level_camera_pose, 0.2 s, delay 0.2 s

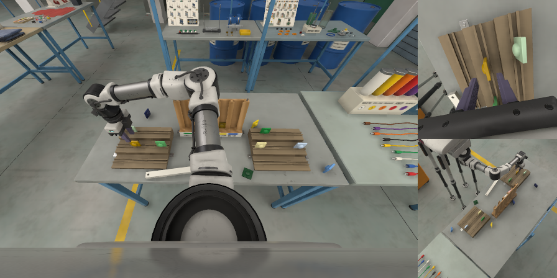R -371 523 391, 1 100 0, 2 0 100, 36. Base. Head 0 54. Camera 644, 0 81 58, 100 0 0
R407631348501600500502500600036 B500500500 E500500

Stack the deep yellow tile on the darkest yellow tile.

R407633348500600500502500600036
